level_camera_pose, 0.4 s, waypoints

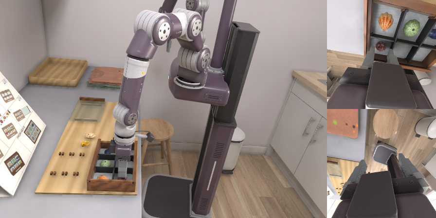R 32 412 1525, 0 100 0, 88 0 48, 94. L -72 620 668, 0 100 -3, -7 3 100, 38. Base. Camera 1488, 6 47 88, 99 -12 0
R508603631500600500588500548094 L482655417500600497493503600038 B500500500

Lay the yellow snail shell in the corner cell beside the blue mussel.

L469647430500600499465501594038
